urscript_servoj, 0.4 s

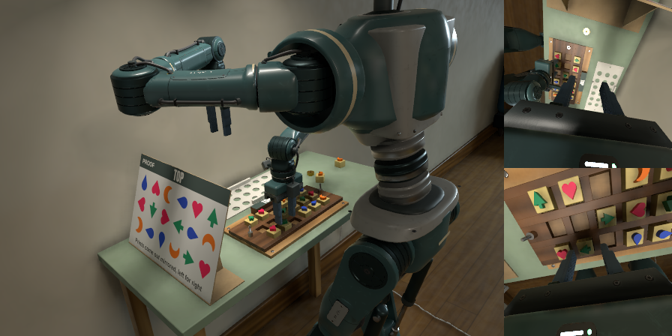R joints 61 2 -106 99 -123 81 -75, 271 66 60, 3 0 -100, -2 -100 0, 46. L joints 93 42 -85 112 94 -96 -21, 411 148 321, 0 1 -100, 100 -2 0, 46. Torso joints 460. Base. Camera -374 764 628, 68 -62 -40, -70 -71 -9
servoj([1.0634, 0.0424, -1.8413, 1.7341, -2.1524, 1.4072, -1.3106]) # right
rq_move(148) # right
servoj([1.6198, 0.7334, -1.4844, 1.9607, 1.6476, -1.6721, -0.3601]) # left
rq_move(148) # left
set_torso([0.460])
set_base([0.000, 0.000, 0.0000])

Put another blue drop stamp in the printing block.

servoj([1.1177, 0.2655, -1.8582, 2.0004, -2.1635, 1.4255, -1.2641]) # right
